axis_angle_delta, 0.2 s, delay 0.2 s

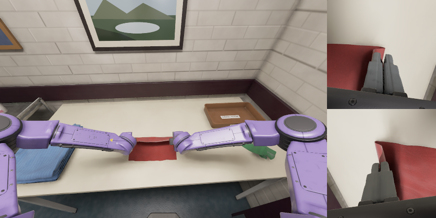R 510 -67 92, 58 9 -81, -81 -6 -59, 2. L 507 206 88, 57 21 -79, 80 5 59, 6. Base. Head 0 43. Camera 132 0 691, 73 0 -68, 0 -100 0

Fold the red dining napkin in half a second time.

right position: -4.7 -0.2 -3.7; rotation: 0.08 -1.00 0.00 14.0; gripper: 0.0
left position: -4.4 -0.2 -3.5; rotation: 0.06 -1.00 0.01 13.8; gripper: 0.0
base: 0.0 0.0 0.0
head: -0.2 0.1
